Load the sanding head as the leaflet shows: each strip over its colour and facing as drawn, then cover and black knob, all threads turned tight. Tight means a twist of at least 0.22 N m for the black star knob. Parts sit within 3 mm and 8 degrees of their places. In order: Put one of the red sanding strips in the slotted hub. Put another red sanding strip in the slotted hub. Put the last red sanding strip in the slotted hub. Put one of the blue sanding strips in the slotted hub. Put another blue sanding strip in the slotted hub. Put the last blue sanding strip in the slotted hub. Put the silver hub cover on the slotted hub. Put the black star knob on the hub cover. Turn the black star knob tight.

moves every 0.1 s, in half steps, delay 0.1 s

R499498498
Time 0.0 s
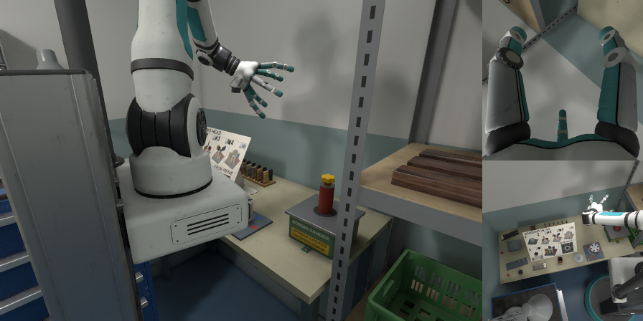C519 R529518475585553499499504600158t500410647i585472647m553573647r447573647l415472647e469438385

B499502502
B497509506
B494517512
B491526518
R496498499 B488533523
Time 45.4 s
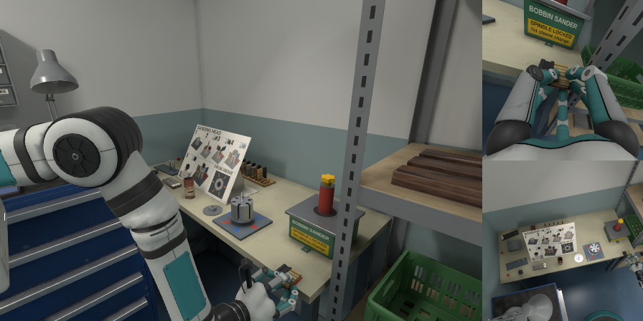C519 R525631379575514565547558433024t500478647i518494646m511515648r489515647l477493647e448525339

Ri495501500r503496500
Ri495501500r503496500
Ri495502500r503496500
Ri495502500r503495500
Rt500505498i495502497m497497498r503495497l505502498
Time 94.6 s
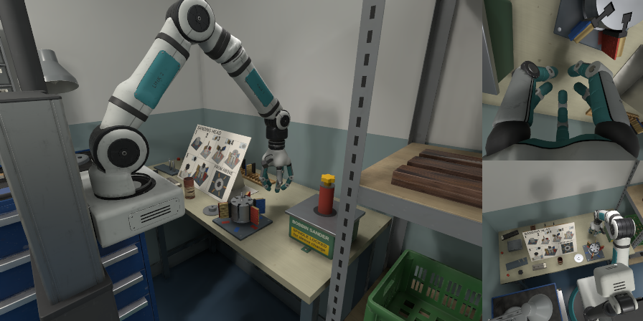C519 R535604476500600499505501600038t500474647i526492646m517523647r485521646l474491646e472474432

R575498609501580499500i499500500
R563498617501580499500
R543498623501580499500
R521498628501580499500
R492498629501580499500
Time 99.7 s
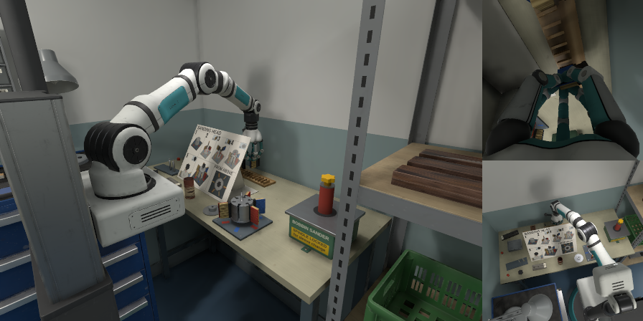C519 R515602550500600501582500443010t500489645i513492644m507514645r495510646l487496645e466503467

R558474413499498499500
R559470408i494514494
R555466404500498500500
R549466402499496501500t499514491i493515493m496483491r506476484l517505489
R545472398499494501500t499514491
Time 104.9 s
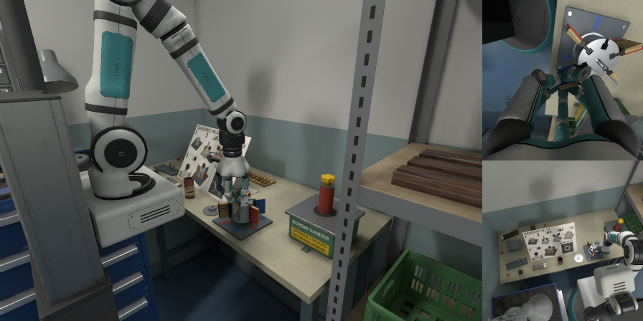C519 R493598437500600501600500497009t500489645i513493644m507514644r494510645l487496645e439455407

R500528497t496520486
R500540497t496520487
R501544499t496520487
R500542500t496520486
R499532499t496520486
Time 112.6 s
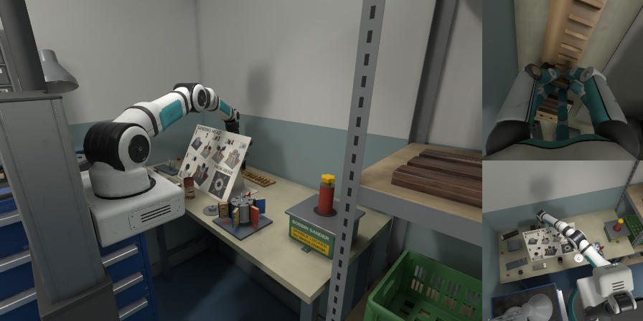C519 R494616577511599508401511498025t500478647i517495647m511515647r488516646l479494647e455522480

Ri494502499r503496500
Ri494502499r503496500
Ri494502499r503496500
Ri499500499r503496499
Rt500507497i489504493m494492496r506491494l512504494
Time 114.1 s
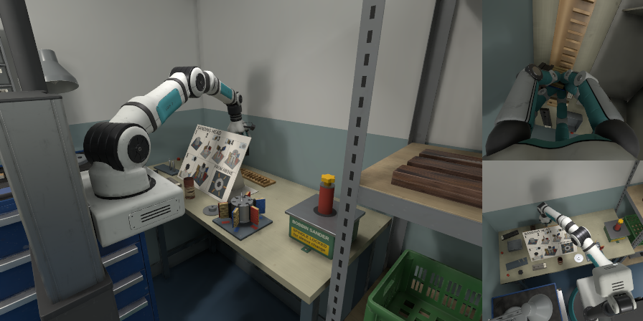C519 R501589570511599507401510510011t500482644i508494646m507509643r492508645l484498644e457502472

R587394398499542501500t500513492i476517478m489487488r519482480l524495486
R582402389499542501500t500514492i475518476m488486487r520481479l525495485
R571430384497542500500i476518478r520481480l525494485
R557458385497542500500i476519478r519482481l525493485
R539480383500540500500
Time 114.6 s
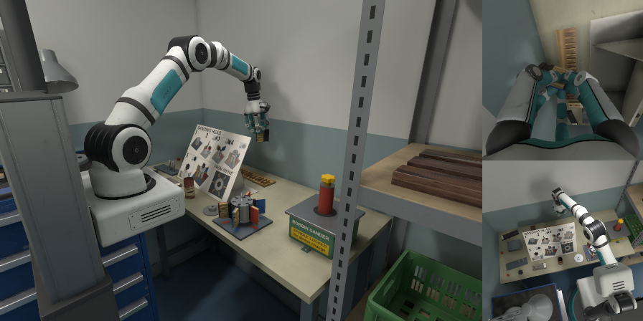C519 R522566542512599502412510546010t500483644i508494645m506509642r492508645l484498644e461483454

R524490380500540500500l525492485
R504496378497540500500
R488498380497538500500i476520477m488486487r520482480l525491485
R470498388500536500500l525490485
R460498398500534500500
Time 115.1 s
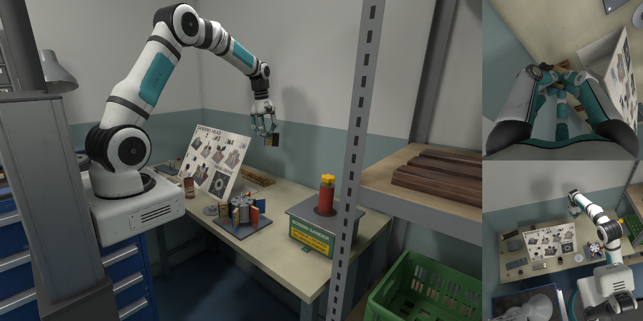C519 R525565511512599498434510574010t500483644i508494645m506509642r492508645l484498644e455467435

R450498405499534501500i476521477m487487487r521483480l526489485
R442502412499534501500
R426512411499538501500t499513492l526487486
R414524410499540501500
R411546419497536500500t499513492i477522476
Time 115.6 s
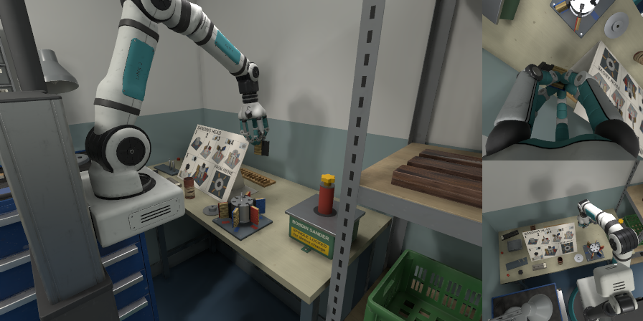C519 R508567487511599494462509592011t500483644i508494645m506509642r492508645l484498644e442458419

R419566434497532500500
R432582448499528501500t499513492r522483480l526486485
R441588456500524503500
R455582466501518501500
R470566476500512500500t499513492i477523476
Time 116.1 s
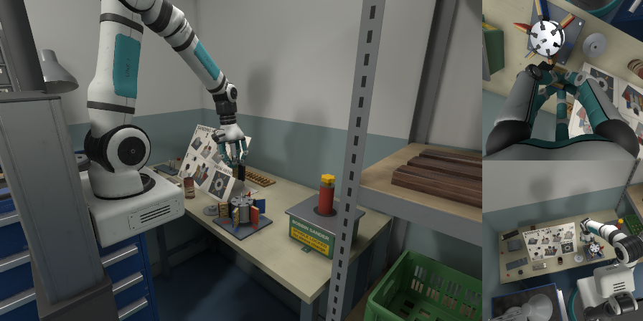C519 R489587472508599491488510599011t500483644i508495645m506509642r492508645l484498644e439457417

R482542487
R493520493500502500500
Rt499513492i477523476r523484479
Rt499512493
R500498497
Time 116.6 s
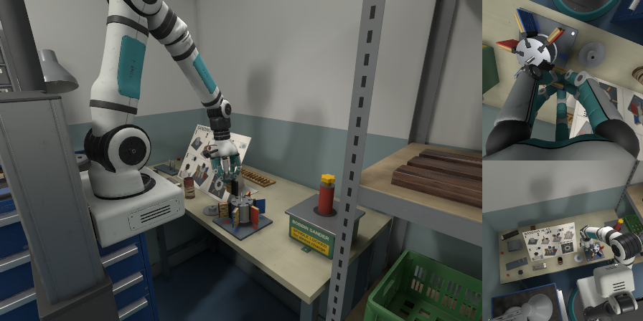C519 R486595470508599491492510599011t500483644i508495645m506510642r492508645l484498644e440457420

hold
Rt499512493r524484479
Rt499512493m488486487
Rt499512493
Rt499512493
Rt499512493r525484479
R501500499t499512493
Rt499512493
Rt499512493
Rt499512493
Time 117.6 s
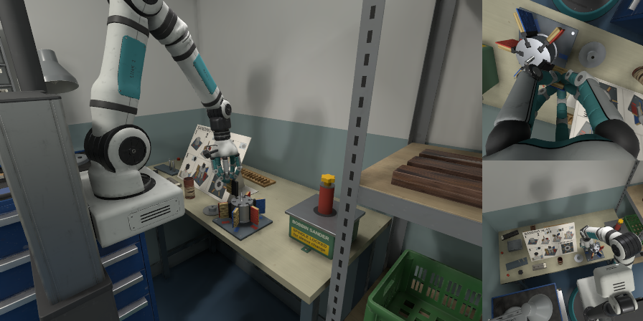C519 R486595470508599491492510599011t500483644i508495645m506509642r492508645l484498644e440458420

Rt498512493
R500500497499500499500t498512493r526485478
R499504499497500495500t498512493
R499506499497500495500t498512493
R500508497t498512493
R500508497t498512493
R500508497t498512493
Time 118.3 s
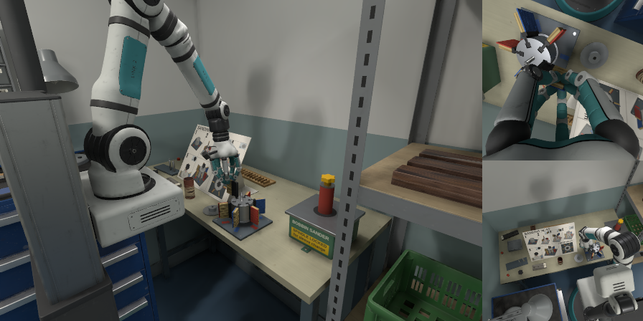C519 R486597470511599489492512599011t500483644i508495645m506509642r492508645l484498644e441458422

R500508497t498512493r527485478
R500508497t498512493
R500506497t498512493
Rt498512493
Rt498512493
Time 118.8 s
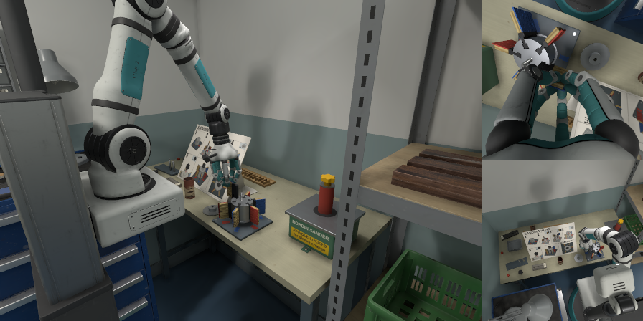C519 R486599470511599489492512599011t500483644i508495645m506509642r492508645l484498644e442459423

Rt498512493
Rt498512493
R500504497t498512493
R500514497t498512493
R500526497t498512493
R500538497t498512493
R500544497t498512493
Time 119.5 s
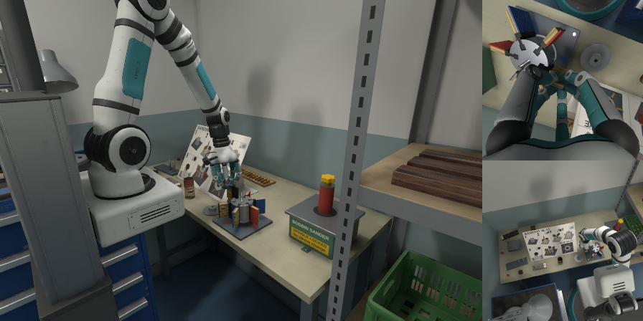C519 R486603470511599489492512599011t500483644i508495645m506509642r492508645l484498644e445461427

R500544497t498512493
R500532497t498512493
R500518497t498512493
R500506497t498512493
R500502497t498512493
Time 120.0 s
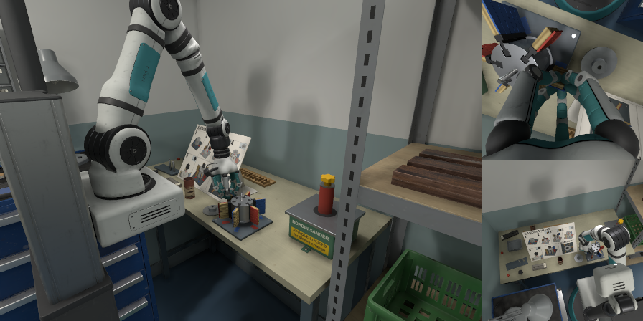C519 R486612470511599489492512599011t500483644i508495645m506509642r492508645l484498644e448464432

Rt498512493r527485477
Rt498512493
Rt498512493
Rt499506497i486512489m494493495r515490490l514493494
R500500497t500499500i499500500m500499500r500499500l501500500
Ri501500500m500501500r500501500l499500500
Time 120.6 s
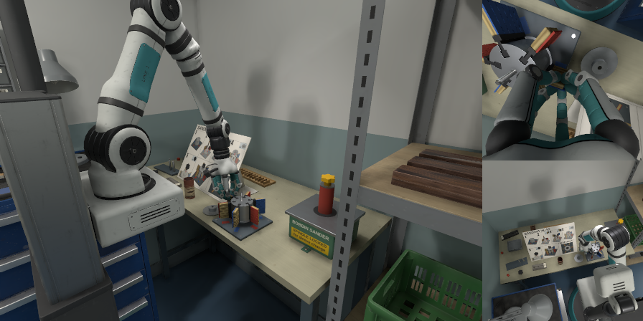C519 R486612470511599489492512599012t500482644i509494646m506510643r491509646l483498645e448464433

hold
R503494497i500502499m499500499l501499499
R503482497501500501500m500500499
R500466497504498504500t500497500i503500500m502503500r499502499l498498500
R497448497509498508500t500490501i511498500m507509501r495509499l493494500
R487446502512498511500t500484502i520496500m510512503r490516500l488491501
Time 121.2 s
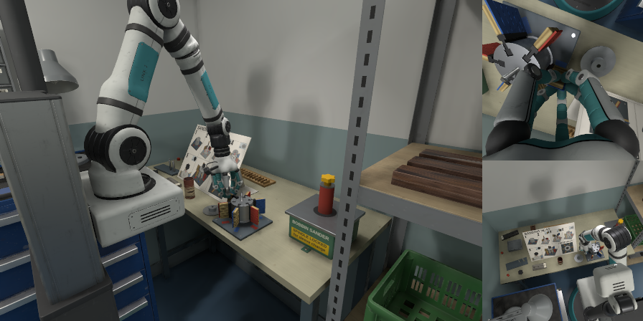C519 R486607470509599491491510599018t500479644i511494646m507512643r490511645l480498645e446461427

R476460509512494513500t500486502i517496501m509510503r492513501
R464486516509492511500t500495501i510498501m506506502r496507501l495497501
R453508523506490508500t500501501m503503502r499502501l499500501
R452532524503490505500t500503500m501502501
R455552521503490503500t500503500
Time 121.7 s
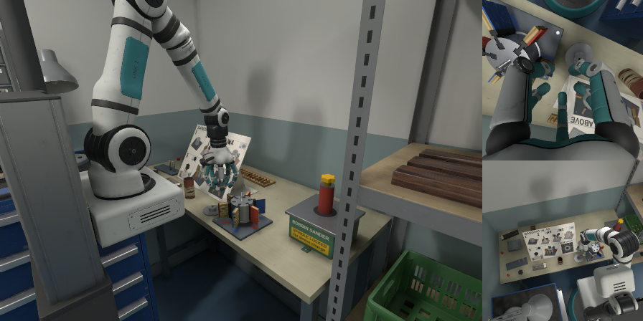C519 R477603475501600499484501599047t500467647i529491646m518524646r482525646l470490646e442459425

R463560515501492501500m500501500
R472556510
R483540507500498500500
R490522502
R496508499503498500500
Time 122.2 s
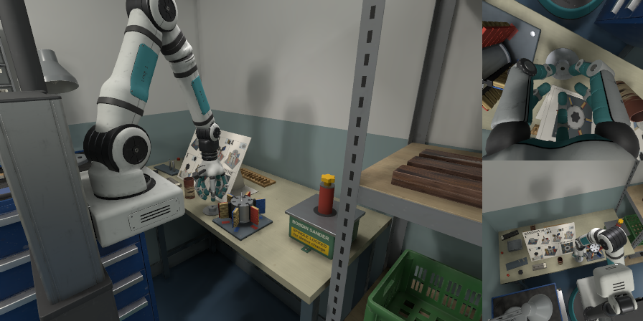C519 R469616479500600499479501598046t500469646i529491646m518525647r482525647l471490646e446464436

hold
hold
hold
R501524493500490500500
R502546489500482500500
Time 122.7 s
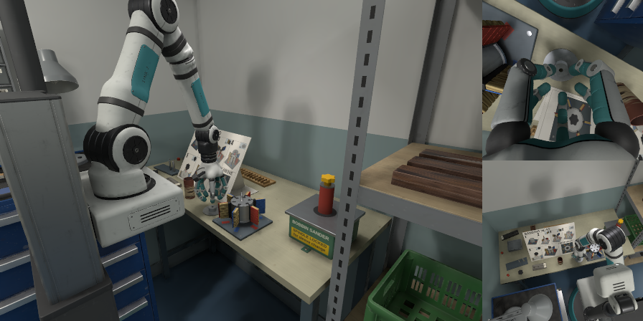C519 R469619478500600500476500597046t500469646i529491646m518525647r482525647l471490646e447465438

R502550489
R500538494500496500500t500501500i499500500m499499500r501499500l501500500
R500524497t500505500i495502500m497496500r503496500l505501500
R500510497t500508500i492503500m495493500r505493500l508503500
R500502497t500510500i490503500m494491500r506491500l510503500
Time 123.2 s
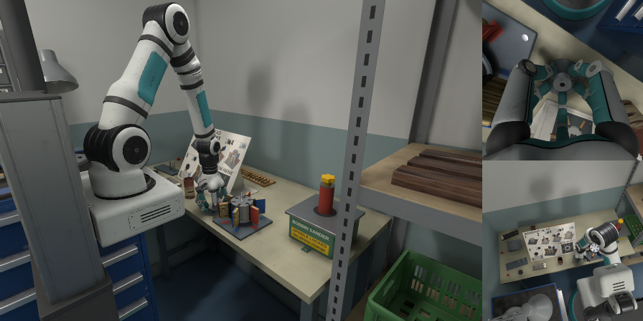C519 R469628477500600500471500596038t500474646i525492647m515522647r484522647l475491647e451471444

Rt500504500i497501500m498497500r502497500l503501500
Rt500504498i494502497m496494497r504495497l506502497
Rt500507496i488504493m493490493r508490493l512504493
Rt500511494i483506490m490486490r511486490l517506490
Ri484505491m490487491
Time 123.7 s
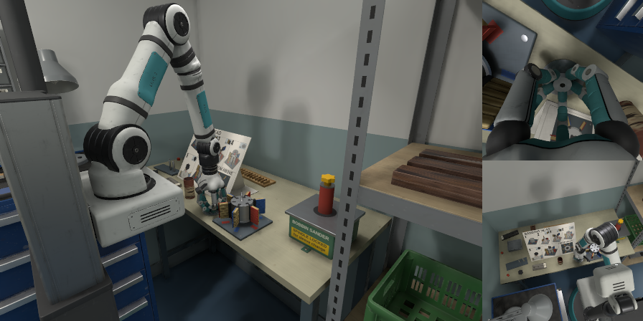C519 R469628477500600500471500596025t500480645i520494645m512516645r488517645l479493646e451471445

R500496497m490488492r509487492
R500484497l516505492
R500468497r509488492
R501438499
R504410496500498500500
